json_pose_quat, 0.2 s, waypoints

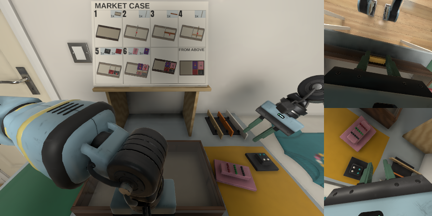R 557 -330 105, 7 48 -88, 73 58 37, 30. L 332 33 56, -6 1 -100, -1 100 1, 44. Base. Head 0 32. Camera 236 0 420, 85 0 -53, 0 -100 0
{"right": {"position": [0.557, -0.330, 0.105], "rotation": [0.067, -0.392, -0.886, -0.240], "gripper": 0.030}, "left": {"position": [0.332, 0.033, 0.056], "rotation": [0.032, 0.005, -0.999, -0.005], "gripper": 0.044}, "base": [0.000, 0.000, 0.000], "head": [0.000, 0.560]}

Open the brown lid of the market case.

{"right": {"position": [0.581, -0.344, 0.103], "rotation": [0.035, -0.294, -0.939, -0.177]}, "left": {"position": [0.333, 0.033, 0.056], "rotation": [0.031, 0.005, -0.999, -0.004], "gripper": 0.030}, "head": [-0.001, 0.561]}
